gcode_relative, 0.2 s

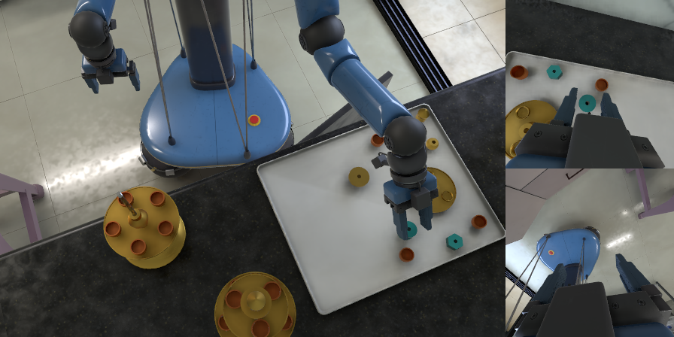R 240 -220 -1, 0 0 -100, 0 -100 0, 94. L 675 437 62, 61 19 -77, 31 -95 0, 46. Base. Camera 910 74 1062, -37 3 -93, 8 100 0

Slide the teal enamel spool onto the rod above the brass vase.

T2 G91 G1 X-0.6 Y0.2 Z-7.6
